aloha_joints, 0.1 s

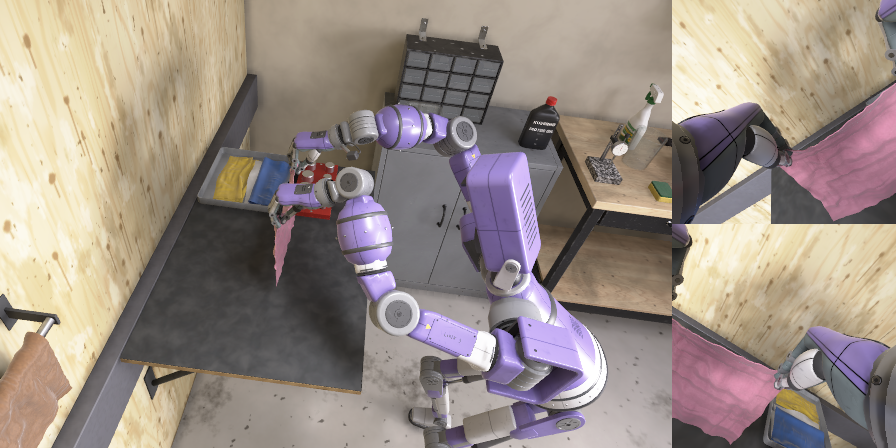R joints -2 141 52 79 96 -51 40, 671 -237 1197, 34 -1 -94, 94 -1 34, 0, tips 15 39 126, 21 51 126, 4 48 127, -13 47 121. L joints 135 -1 -50 63 32 -94 44, 674 -38 1196, 35 0 -94, -94 1 -35, 0, tips 12 -39 126, 20 -51 126, 3 -50 126, -13 -47 121. Torso joints 318. Base. Camera 517 788 1980, 2 -73 -69, -99 -11 9
[2.349, -0.012, -0.877, 1.104, 0.559, -1.644, 0.761, 0.00, 0.012, -0.039, 0.126, 0.020, -0.051, 0.126, 0.003, -0.050, 0.126, -0.013, -0.047, 0.121, -0.034, 2.468, 0.901, 1.383, 1.673, -0.887, 0.692, 0.00, 0.015, 0.039, 0.126, 0.021, 0.051, 0.126, 0.004, 0.048, 0.127, -0.013, 0.047, 0.121, 0.318, 0.000, 0.000, 0.000]

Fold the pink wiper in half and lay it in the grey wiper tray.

[2.350, -0.014, -0.877, 1.098, 0.559, -1.641, 0.760, 0.00, 0.016, -0.058, 0.119, 0.019, -0.038, 0.121, 0.004, -0.044, 0.123, -0.013, -0.047, 0.121, -0.038, 2.470, 0.901, 1.379, 1.674, -0.886, 0.689, 0.00, 0.017, 0.061, 0.119, 0.020, 0.038, 0.121, 0.005, 0.042, 0.123, -0.013, 0.047, 0.121, 0.318, 0.022, -0.034, -0.001]
